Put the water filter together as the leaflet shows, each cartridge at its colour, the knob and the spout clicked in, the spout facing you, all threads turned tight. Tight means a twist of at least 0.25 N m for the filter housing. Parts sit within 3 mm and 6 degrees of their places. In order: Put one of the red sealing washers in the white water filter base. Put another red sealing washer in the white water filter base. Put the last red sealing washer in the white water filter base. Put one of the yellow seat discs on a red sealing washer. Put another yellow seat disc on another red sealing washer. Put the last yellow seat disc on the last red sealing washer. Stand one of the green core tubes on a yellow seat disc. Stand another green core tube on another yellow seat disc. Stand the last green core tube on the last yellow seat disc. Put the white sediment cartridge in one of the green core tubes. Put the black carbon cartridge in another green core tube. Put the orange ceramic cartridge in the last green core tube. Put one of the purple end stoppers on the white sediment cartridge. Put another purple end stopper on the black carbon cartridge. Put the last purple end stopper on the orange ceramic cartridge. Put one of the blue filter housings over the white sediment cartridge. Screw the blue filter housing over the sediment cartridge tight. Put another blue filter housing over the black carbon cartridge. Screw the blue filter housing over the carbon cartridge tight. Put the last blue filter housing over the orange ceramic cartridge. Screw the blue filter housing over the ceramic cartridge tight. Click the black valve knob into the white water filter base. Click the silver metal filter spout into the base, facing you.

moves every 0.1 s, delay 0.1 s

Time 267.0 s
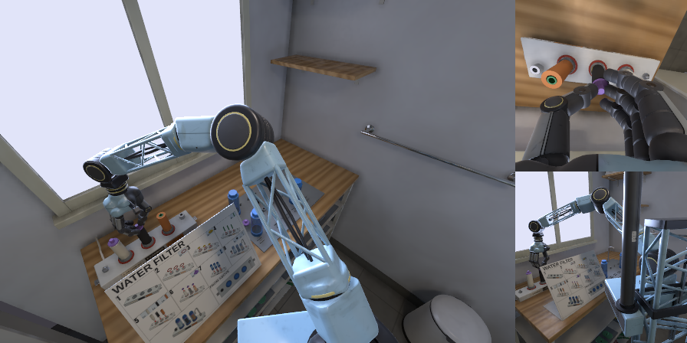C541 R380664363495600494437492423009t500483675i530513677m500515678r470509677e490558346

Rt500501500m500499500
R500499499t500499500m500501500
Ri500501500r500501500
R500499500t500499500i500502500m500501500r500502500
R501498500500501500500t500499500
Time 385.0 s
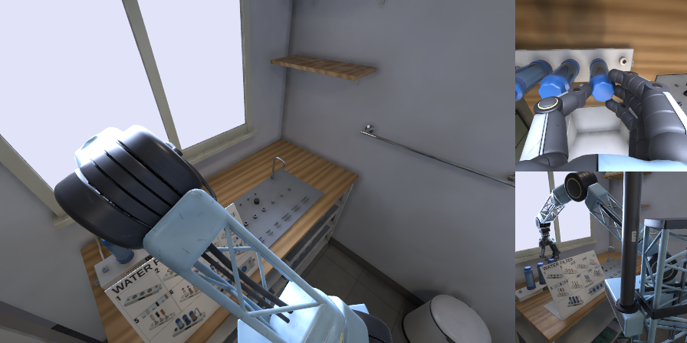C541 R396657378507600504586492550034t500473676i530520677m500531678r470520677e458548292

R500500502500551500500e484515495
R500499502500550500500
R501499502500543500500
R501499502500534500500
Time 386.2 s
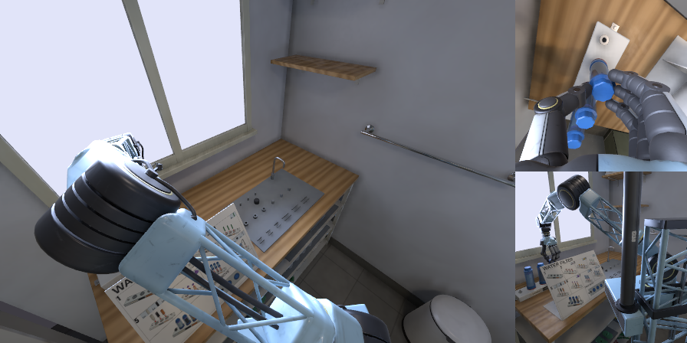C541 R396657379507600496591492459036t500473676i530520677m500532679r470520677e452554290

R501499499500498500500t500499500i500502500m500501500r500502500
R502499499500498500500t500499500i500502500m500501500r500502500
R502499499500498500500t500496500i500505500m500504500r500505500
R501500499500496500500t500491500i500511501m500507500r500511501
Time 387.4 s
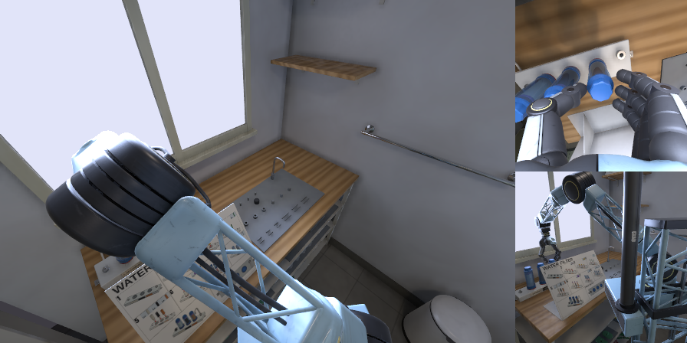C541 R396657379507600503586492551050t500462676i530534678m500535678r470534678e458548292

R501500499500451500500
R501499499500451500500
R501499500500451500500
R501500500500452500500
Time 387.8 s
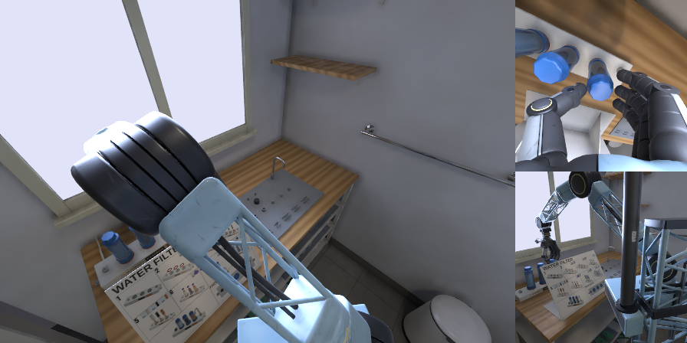C541 R396657379503600508525491597049t500462676i530535678m500535678r470535678e466541296

R501500500500453500500
R501499500499454500500
R501499500499455500500
R501500500499455500500e515494514
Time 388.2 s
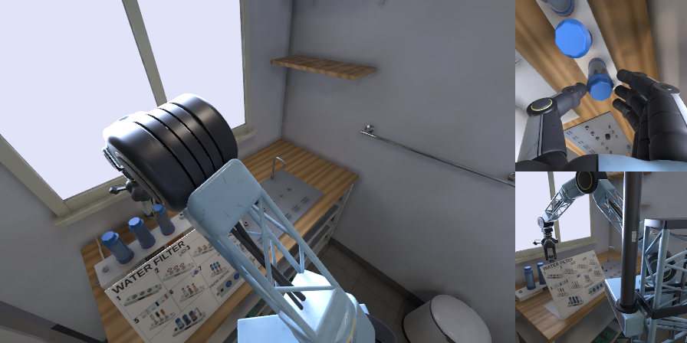C541 R396657379498600508460492592049t500462676i530535678m500535678r470535678e474538302

R501500500500454501500
R500500500500454501500
R501500501500454500500
R501500500499454500500
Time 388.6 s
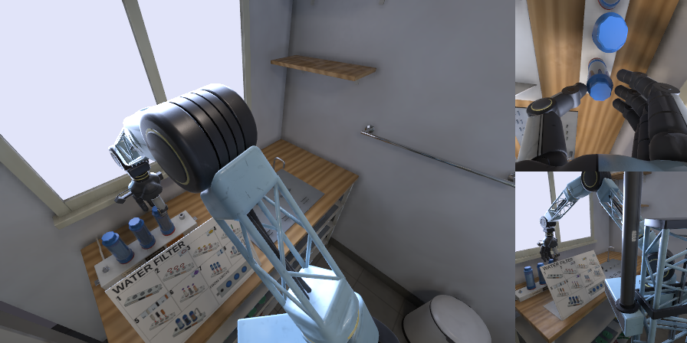C541 R396657379493600505413492549049t500462676i530535678m500535678r470535678e480537309

R501499500499454500500
R501499501499455500500
R501500501500455500500
R500501500500454500500e508505517
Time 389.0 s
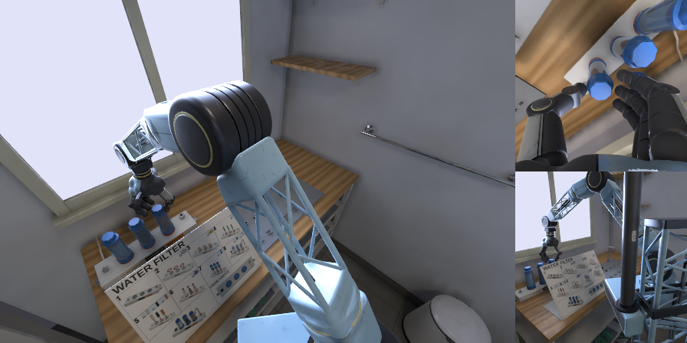C541 R396657379492600500401492487049t500462676i530535678m500535678r470535678e485538317

R500500500500454500500
R500500501499453500500
R501499502499453500500
R501500501499452500500
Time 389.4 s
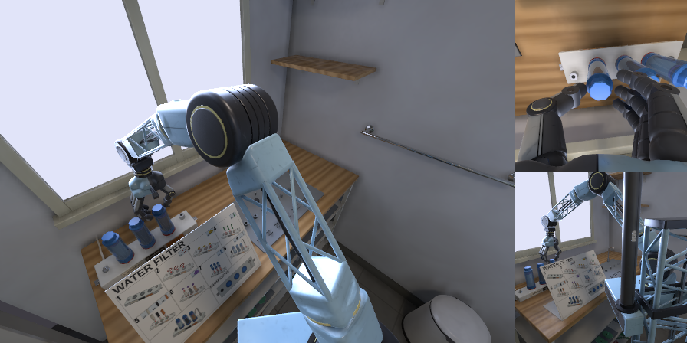C541 R396657379494600495425492434049t500462676i530535678m500535678r470535678e487540322

R500500500500451500500
R500500500500450500500
R499500501500451500500e502510515
R499500501499451500500
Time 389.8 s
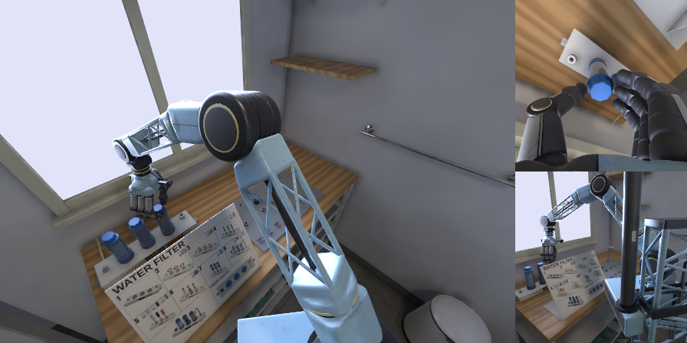C541 R397657379498600492484492402049t500462676i530535678m500535678r470535678e490544330

R500500499499450500500
R500501500500450501500
R500500500500456501500
R500500500500463500500
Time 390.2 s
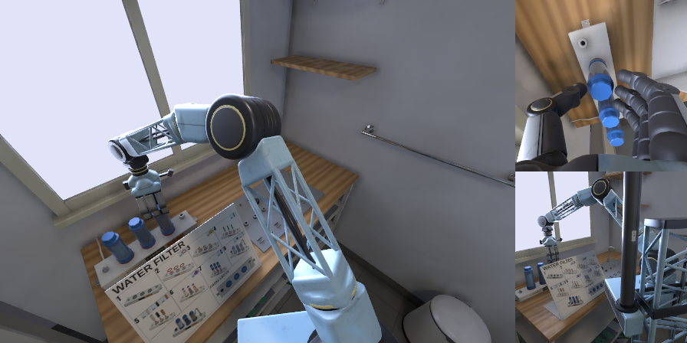C541 R396657379504600493557492418049t500462676i530535678m500535678r470535678e491549338

R500500500500476500500
R500500500500489500500
hold
hold
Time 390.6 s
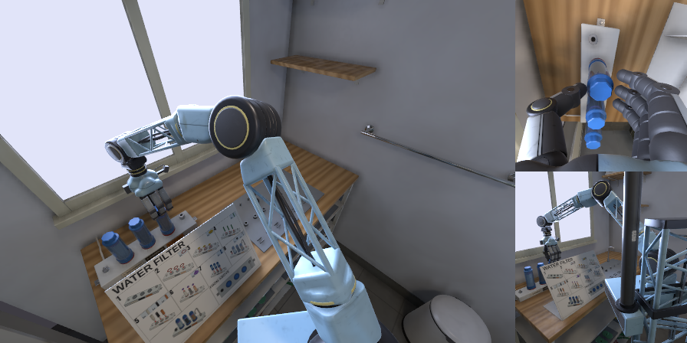C541 R396657379505600494574492433049t500462676i530535678m500535678r470535678e492550339

hold
R500499500500501500500t500504500i500497500m500496500r500497500
Rt500507500i500493500m500493500r500493500
R500500500500502500500t500510500i500490500m500490500r500490500
R500500501500502500500t500502500i500499500m500499500r500499500
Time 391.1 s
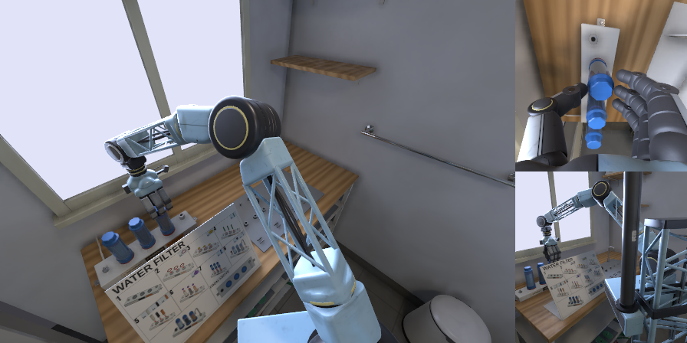C541 R396657379505600494573492432041t500466676i530531678m500531678r470531678e492550339

R500500501500502500500t500505499i500499500m500498500r500499500
R499500501500504500500t500508497i500499499m500496498r500498499
R500500501500513500500t500510497i500496499m500494498r500496499
R500500501500524500500t500510497i500494499m500492498r500494499
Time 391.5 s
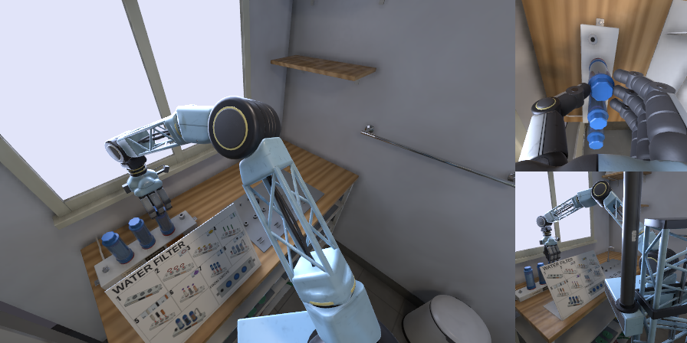C541 R396657379505600494571492430036t500471675i530529678m500530678r470528678e491550339

R501500500500536500500m500491498e497492488
R502499500500545500500m500490498
R502499500501549500500t500508498i500498500m500489498r500498500
R502500500501550500500
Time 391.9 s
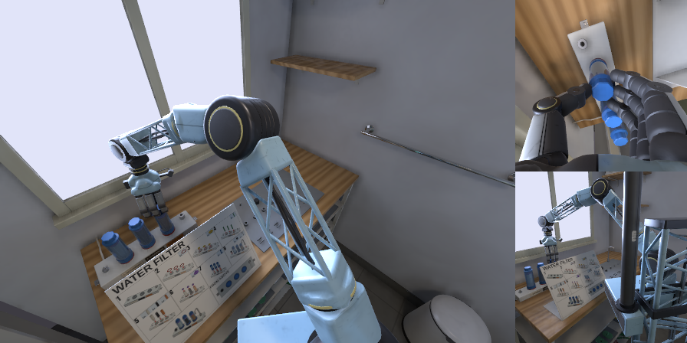C541 R396657380501600492523492403034t500473675i530523677m500531678r470523677e490546334

R502499499500550500500i500498500m500488498r500498500
R501500499500550500500t500509498
R501500499500550500500
R501500499500549500500i500499500
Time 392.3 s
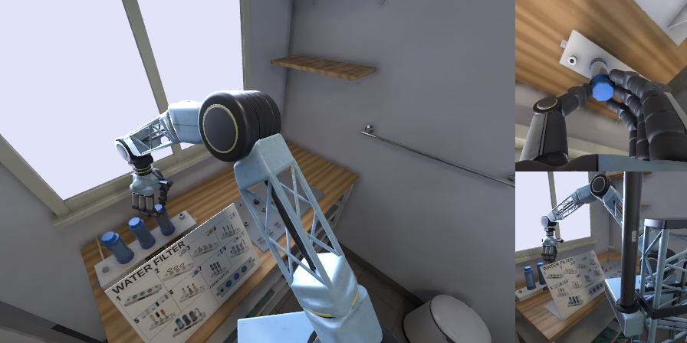C541 R397657379496600493455492411034t500473675i530521677m500530679r470521677e489542327

R501500498500548500500
R500500499501548500500
R500500498501547500500t500510497i500499500m500487497r500499500
R500500498500546500500e488494477
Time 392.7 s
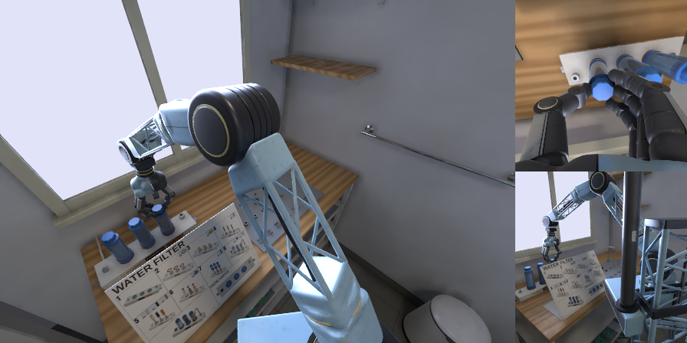C541 R397657379492600498409492460034t500473675i530521677m500530679r470521677e487538319

R499500499500546500500
R499500498500546499500
R499500499500546499500
R499500499500546500500
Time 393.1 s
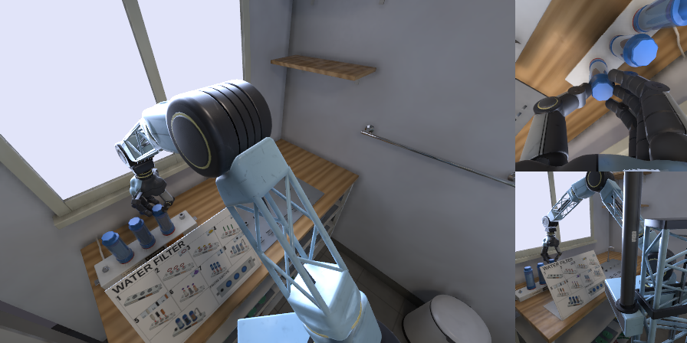C540 R397657378492600502402492516034t500473675i530520677m500530679r470520677e483537313

R499500499501546500500
R499500499501546500500
R498500499500546499500
R498500500500546500500
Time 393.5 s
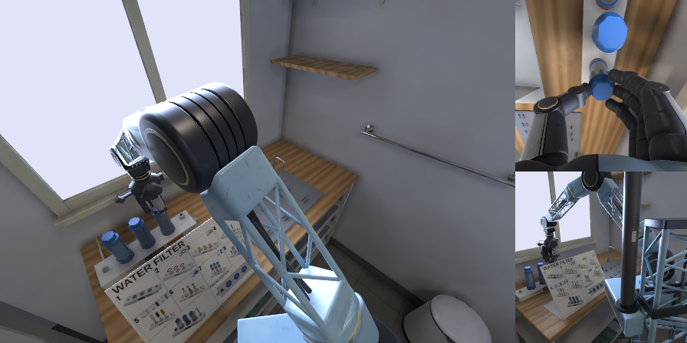C541 R397657378494600506431491572034t500473675i530520677m500530679r470520677e478536305

R498501500500546500500
R498500500501546500500
R498500501500546499500e479510484
R498500501500547499500
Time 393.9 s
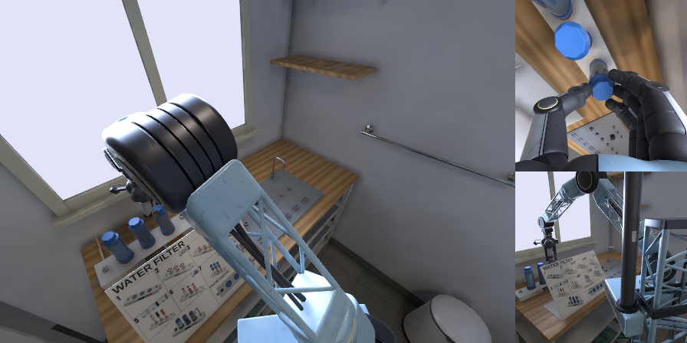C541 R396657378499600508489492599034t500473675i530520677m500530679r470520677e471539299

R498501501500548500500
R499500501501548500500
R499500501500549500500
R499500502500550500500
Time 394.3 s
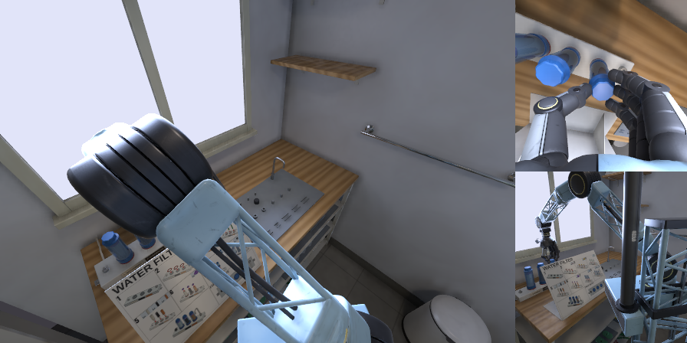C541 R396657378505600507553492584034t500473675i530520677m500530679r470520677e463544294

R500500502500550500500
R500500502500550500500
R500501502500550500500e484515494
R501500502500550500500
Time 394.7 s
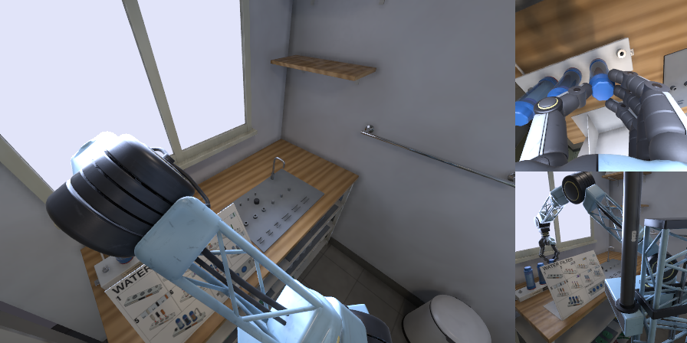C541 R396658379508600502595492530034t500473675i530520677m500530679r470520677e457549292

R501500501500544500500
R501500501500537500500
R501500501500524500500
R501500500500511500500
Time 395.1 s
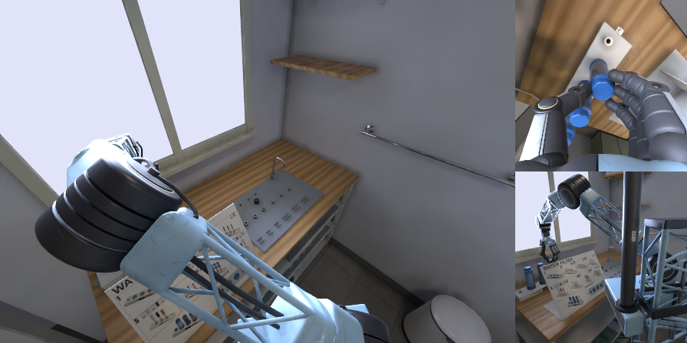C541 R396658379507600497594492468034t500473675i530520677m500530679r470520677e452553290

hold
hold
Rt500507498m500490498r500499500
R501500499500499500500t500502500m500497500r500499500
R501500499500498500500t500499500m500501500r500501500
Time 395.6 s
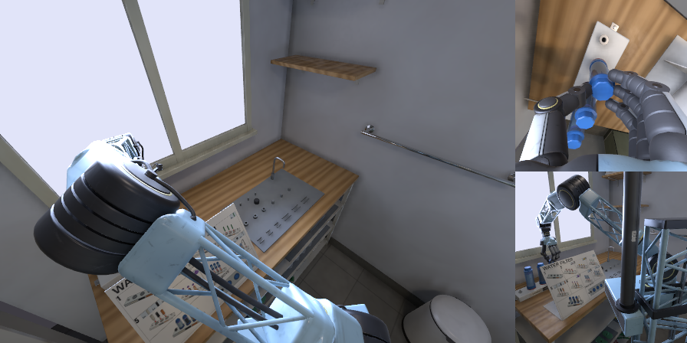C541 R396658379507600496591492459034t500473676i530520677m500531679r470520677e451554290

Ri500501500
R502500499500498500500t500499500i500502500m500501500r500502500
R502500499500496500500m500501500r500502500
R502500499500487500500t500497500i500504500m500504500r500504500
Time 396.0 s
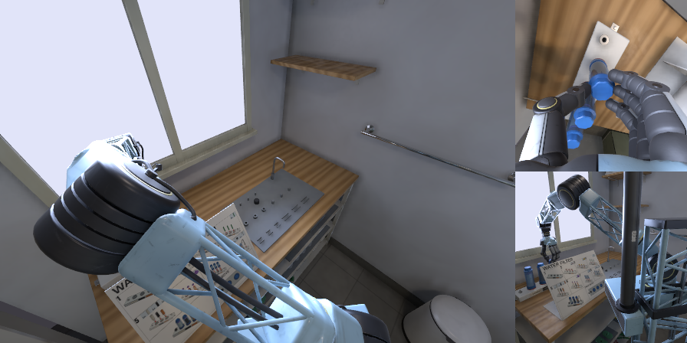C541 R396658379507600496592492461037t500471676i530520677m500532679r470520677e452554290

R501500500500476500500t500493500i500510501m500506500r500510501
R500500499500463500500t500491499i500512501m500506499r500512501
R500500499500455500500t500491499i500510501m500502499r500510501
R500499499500451500500t500497500m500499499e511489503
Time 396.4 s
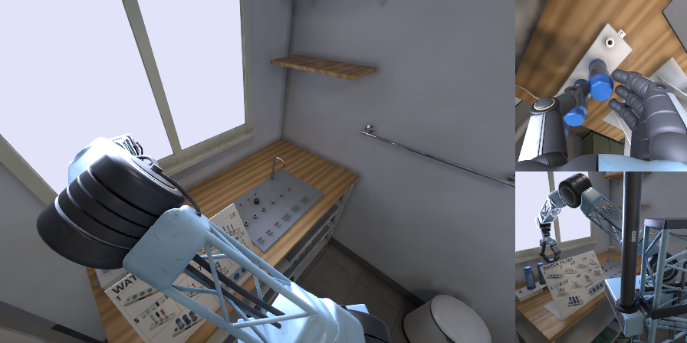C541 R396658379508600499599492491048t500465676i530529677m500537679r470528677e454551290

R501499500500450500500r500503500
R500500499500450500500i500502500r500502500
R500499499500450500500m500499500
R501499500500451500500
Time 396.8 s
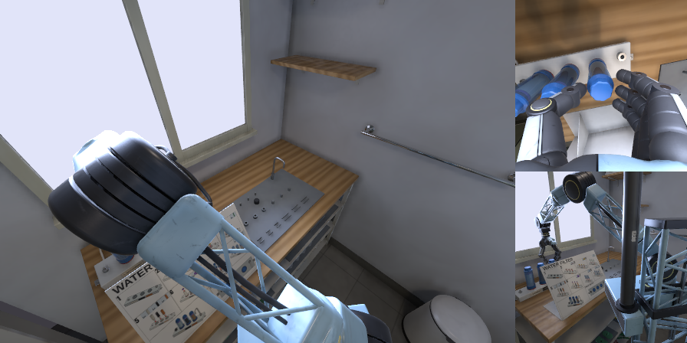C541 R396658379507600504581492557051t500462676i530534678m500536678r470534678e459547292

R501499500500451500500
R501500500500452500500
R501500500500452500500
R501500499499453500500
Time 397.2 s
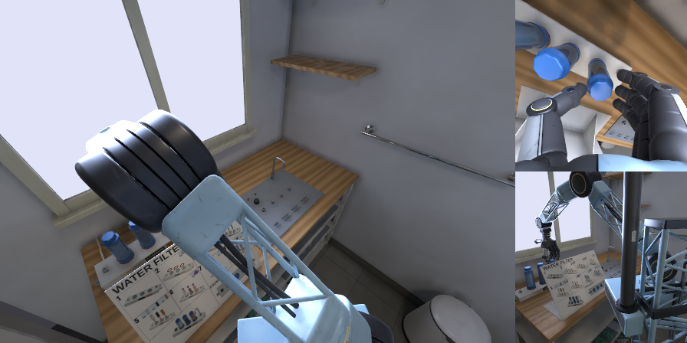C541 R396658379503600508526491596050t500462676i530535678m500536678r470535678e466542296

R501499499499454500500e516492512
R501499500500455501500
R501500500500454501500
R502500501500454500500
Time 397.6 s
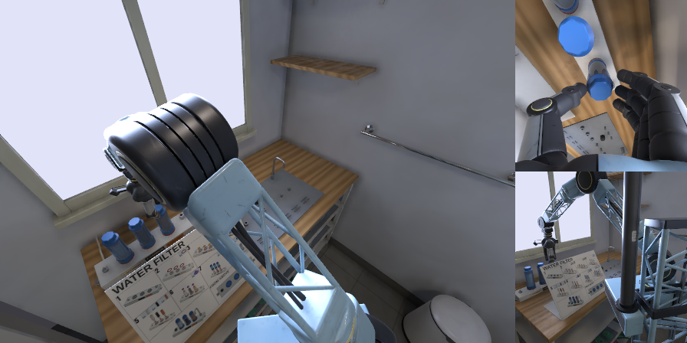C541 R396658378498600508461492592050t500462676i530535678m500536678r470535678e473538301

R501500501499454500500
R500500500499454500500
R501499500500454500500
R501499501500455500500
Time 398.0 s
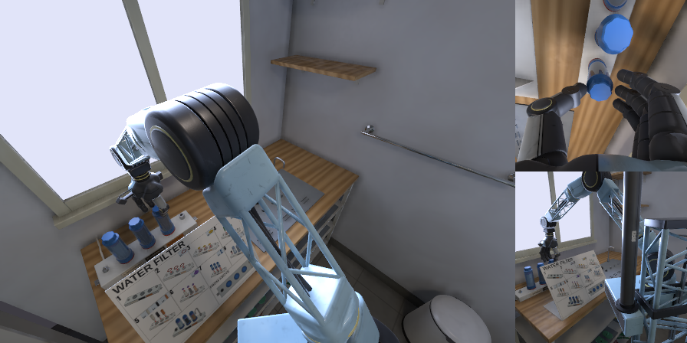C541 R396658378493600504410492542050t500462676i530535678m500536678r470535678e481537311

R500500500499455500500
R501500501499454500500e509505518
R501501501500454500500
R501500500500454500500
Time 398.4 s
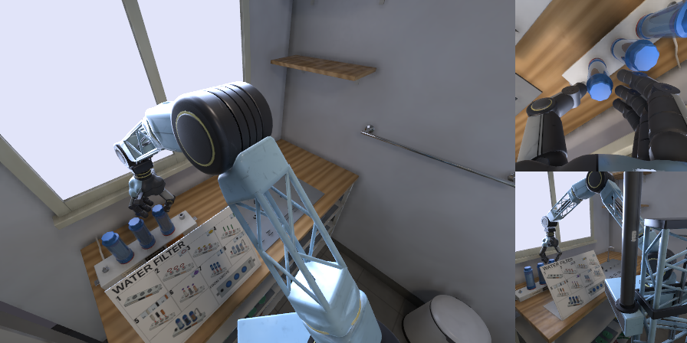C541 R396658378492600500401492487050t500462676i530535678m500536678r470535678e485538316

R500500501499453500500
R500499502499452500500
R500500501500452500500
R500500500500451500500
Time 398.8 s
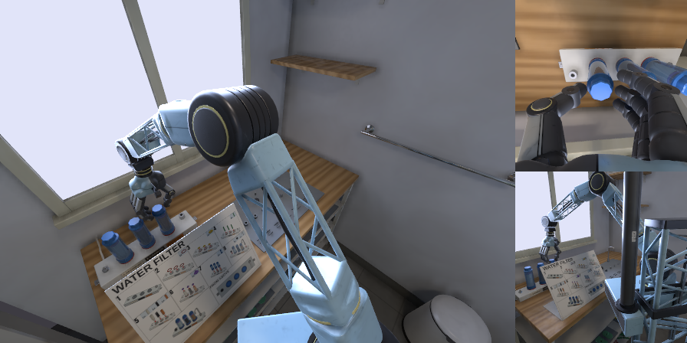C541 R396657379495600494437492423050t500462676i530535678m500535678r470535678e489542326

R500500500500451500500
R500500500499450500500
R500500500499450500500
R500500500500450500500e501510513
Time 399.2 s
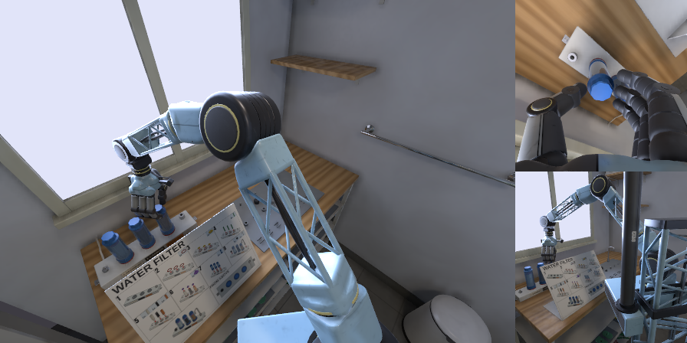C541 R396657379500600492502492400050t500462676i530535678m500535678r470535678e491546334

R499500500500451501500
R499500500500456500500
R500501501500463500500
R500500500500476500500
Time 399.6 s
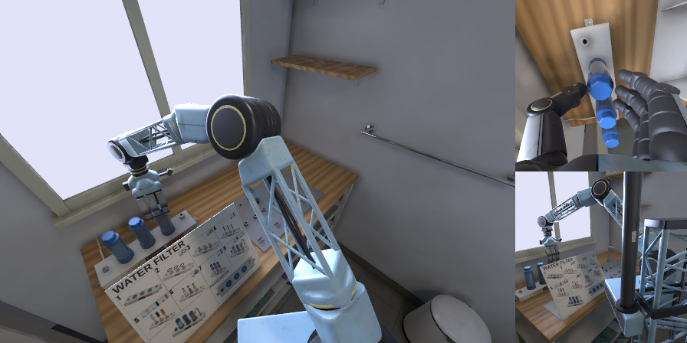C540 R396657379504600493557492418050t500462676i530535678m500535678r470535678e491549337

R501499499500489500500
hold
R500500500
Rm500499500
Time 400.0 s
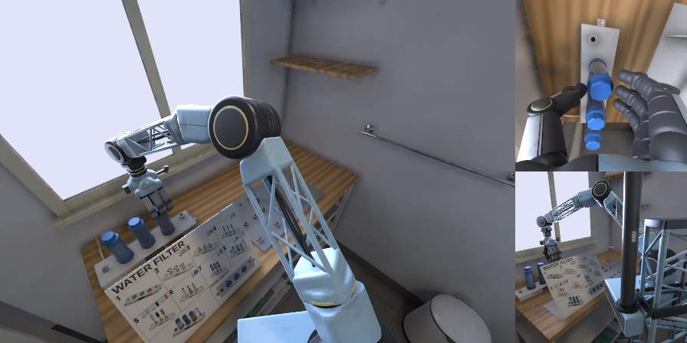C541 R396657379506600494574492433050t500462676i530535678m500535678r470535678e492550339

Rt500504500i500497500m500496500r500497500
R500500500500501500500t500507500i500493500m500492500r500493500
R499500500500502500500t500510500i500490500m500490500r500490500
R499500501500502500500t500505500i500496500m500495500r500496500
R500500501500502500500t500505500i500496500m500499500r500496500
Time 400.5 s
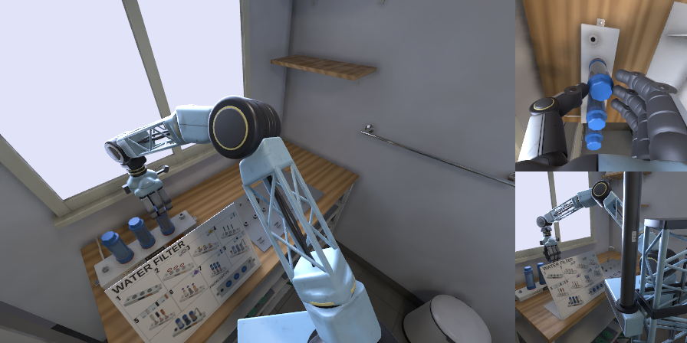C541 R396657379506600494573492432038t500468676i530530678m500529678r470529678e491550339

R500500501500502500500t500502499i500500501m500497499r500500501
R500500501500509500500t500506498i500498499m500494498r500498499
R500500501500519500500t500510497i500496499m500491498r500496499
R500500501500532500500t500510497m500490498
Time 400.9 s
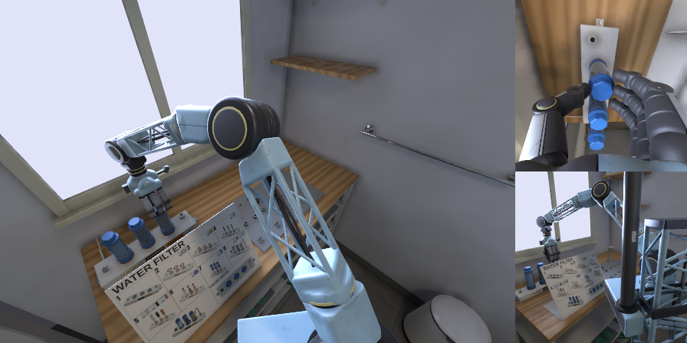C541 R396657379505600494569492428036t500471676i530527678m500530679r470527678e491550339

R501500501500542500500t500510497i500496499m500489497r500496499
R502500500500548500500i500497499m500488497r500497499
R502500500501550500500e497487483
R502500500501550500500i500498500r500498500
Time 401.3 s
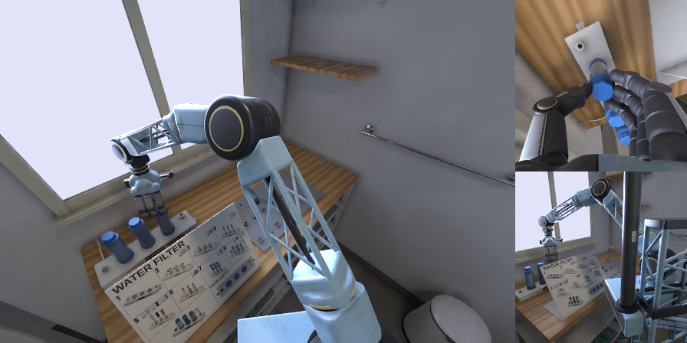C541 R396658379501600491522491403034t500473675i530522677m500530679r470522677e490547335

R501500499501550500500
R501500499500550500500
R501500499500549500500
R501500499500549500500
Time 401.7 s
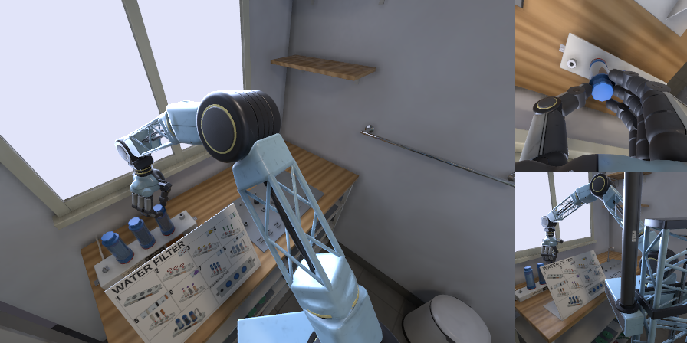C541 R397658379496600493453492412034t500473675i530521677m500530679r470521677e489543328

R501500498501548500500
R500500498501547500500
R500500498501546500500e489493477
R499500499500546500500
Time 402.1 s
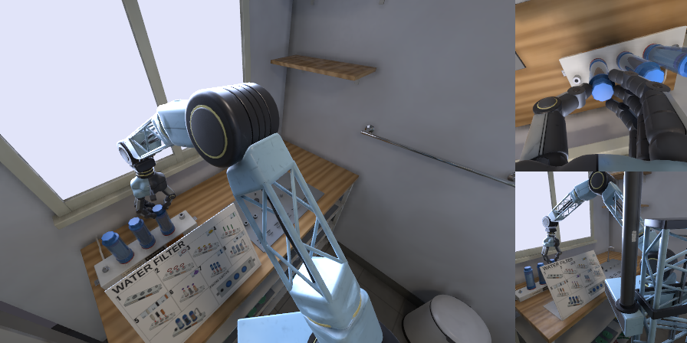C541 R397658379492600498408492461034t500473675i530521677m500530679r470520677e487539321

R499500499500546500500
R499500499500546500500
R499500499500546499500
R499500499500546499500
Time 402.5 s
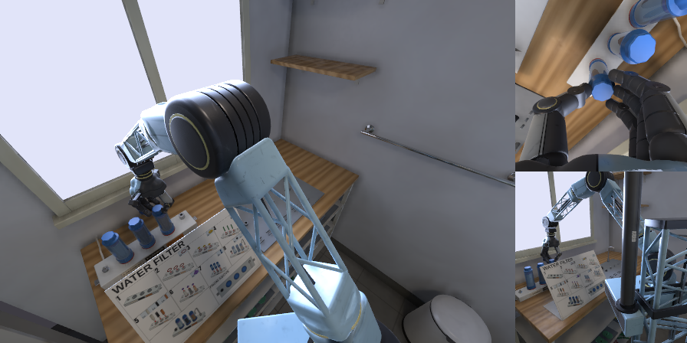C541 R397658378492600503404491525034t500472675i530521677m500530678r470520677e483536312

R499500499501546500500
R499500499501546500500
R498500499500546500500e480505480
R498500500500546499500
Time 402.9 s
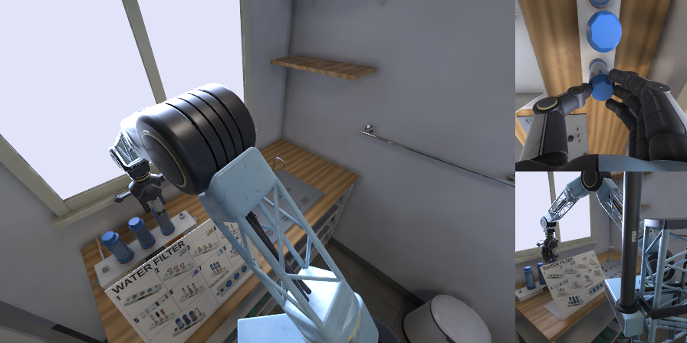C541 R397658378495600507438491578034t500473675i530521677m500530679r470520677e477537305

R498500500500546499500
R498500500500546500500
R499500500501547500500
R499500501501547500500
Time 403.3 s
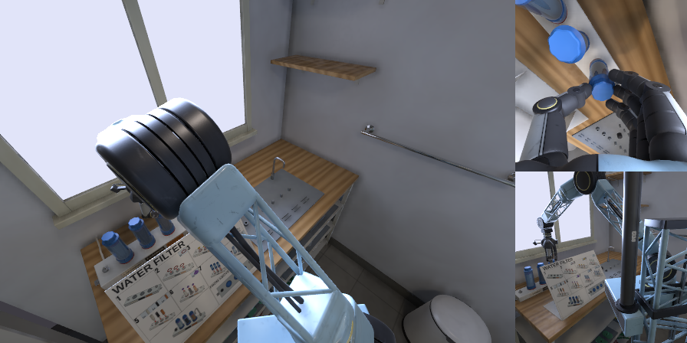C541 R396658378501600508507492599034t500473675i530521677m500530679r470520677e467541296

R499500501500548500500
R499500501500549500500
R499500502500550500500
R499500501500550500500
